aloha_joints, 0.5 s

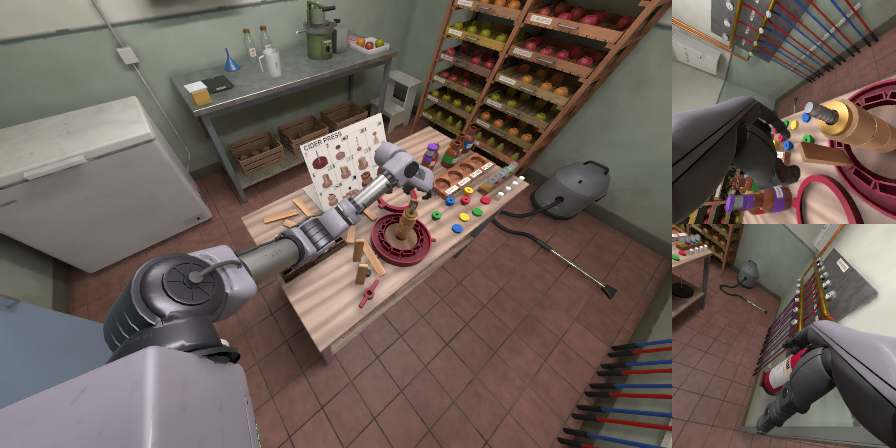R joints 32 93 125 89 -85 35, 423 -451 501, 0 0 -100, 100 0 0, 96, tips 15 -12 123, 26 105 124, 5 106 125, -16 106 122, -40 102 103. L joints 40 26 73 40 -72 -57, 683 453 202, 32 26 -91, -74 67 -7, 26, tips 15 -18 124, 23 -74 126, 5 -44 74, -11 -40 66, -27 -38 59. Torso joints 785. Base. Head 65 54. Camera 190 66 789, 24 53 -81, 91 -42 0
[0.706, 0.449, 1.277, 0.691, -1.249, -0.987, 0.27, 0.015, -0.018, 0.124, 0.023, -0.074, 0.126, 0.005, -0.044, 0.074, -0.011, -0.040, 0.066, -0.027, -0.038, 0.059, 0.561, 1.616, 2.180, 1.559, -1.475, 0.612, 1.00, 0.015, -0.012, 0.123, 0.026, 0.105, 0.124, 0.005, 0.106, 0.125, -0.016, 0.106, 0.122, -0.040, 0.102, 0.103, 0.785, 0.000, 0.000, 0.000, 1.142, 0.946]

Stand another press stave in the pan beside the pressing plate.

[0.729, 0.562, 1.350, 0.939, -1.648, -1.137, 0.27, 0.015, -0.018, 0.124, 0.023, -0.074, 0.126, 0.005, -0.043, 0.073, -0.011, -0.040, 0.066, -0.027, -0.037, 0.058, 0.565, 1.609, 2.181, 1.556, -1.483, 0.612, 1.00, 0.015, -0.012, 0.123, 0.026, 0.105, 0.124, 0.005, 0.106, 0.125, -0.016, 0.106, 0.122, -0.040, 0.102, 0.103, 0.785, 0.000, 0.000, 0.000, 1.142, 0.946]
